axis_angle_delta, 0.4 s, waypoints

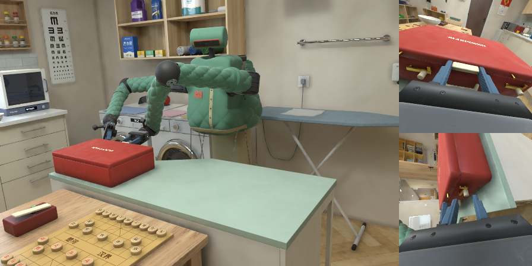R 572 -407 880, 67 63 -39, 1 -53 -85, 33. L 603 -216 903, 99 1 -16, 1 -100 0, 60. Base. Camera 1808 1149 1375, -78 -57 -24, -58 81 -5

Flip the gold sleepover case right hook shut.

right position: 0.1 0.1 -0.1; rotation: 0.07 0.75 0.66 0.1
left position: 0.0 -0.1 -0.1; rotation: 0.14 0.85 -0.50 0.4; gripper: 5.5
base: 0.0 0.0 0.0
